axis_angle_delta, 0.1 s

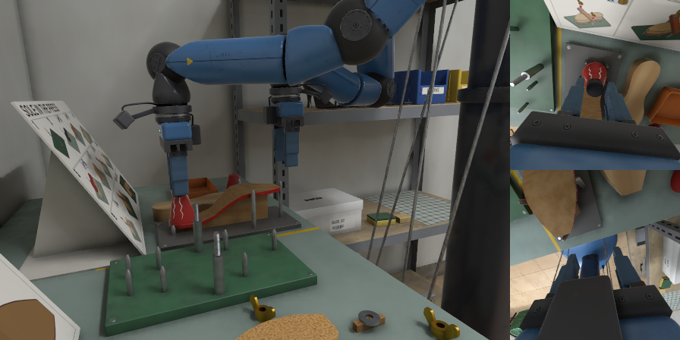R 325 -117 945, 0 0 -100, 0 -100 0, 59. L 560 -60 919, 0 0 -100, 11 -99 0, 36. Base. Camera 561 589 1083, -22 -95 -21, -97 23 -3

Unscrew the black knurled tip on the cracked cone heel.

right position: 0.0 0.0 0.0
left position: 0.0 0.0 0.0; rotation: 0.00 0.00 -1.00 21.8; gripper: 0.0
